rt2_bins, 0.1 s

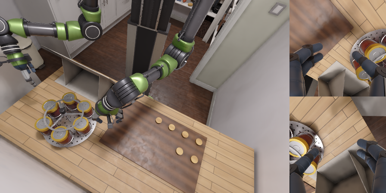R 387 -470 190, 0 0 -100, -71 -71 0, 77, tips 0 -48 146, 12 47 147, -12 47 147. L 478 -17 191, 0 0 -100, 45 -89 0, 59, tips 0 38 145, 12 -38 147, -12 -38 146. Base. Camera 703 122 800, -56 -2 -83, -26 95 15

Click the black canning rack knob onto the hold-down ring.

1 128 128 128 128 128 128 98 128 128 128 128 128 128 128 128 128 128 128 128 128 128 128 135 128 128 128 128 128 128 128 128 128 128 128 128
